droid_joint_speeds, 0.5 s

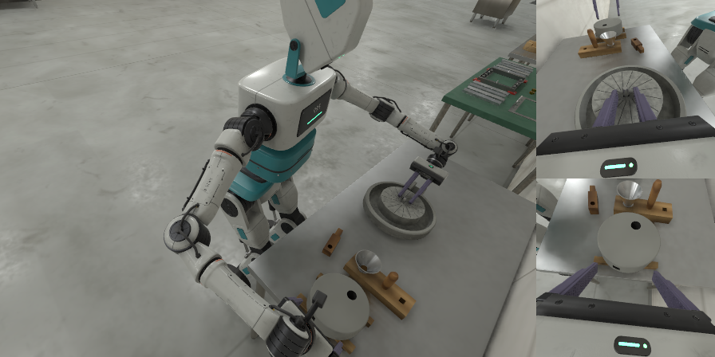R joints 24 68 -20 77 -76 86 -82, 450 -424 841, 14 56 -82, 97 -24 0, 128. L joints 60 39 -61 47 -57 92 -103, 521 212 837, -18 -81 -55, -98 21 1, 36. Torso joints 334. Base. Camera 435 -739 1599, -36 62 -69, 82 57 8

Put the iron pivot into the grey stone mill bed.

[0.00, 0.00, 0.00, 0.00, 0.00, 0.00, 0.00, 0.00, 0.04, 0.04, 0.01, 0.04, 0.01, 0.04, 0.06, 0.67, 0.000, 0.000, 0.000, 0.000]
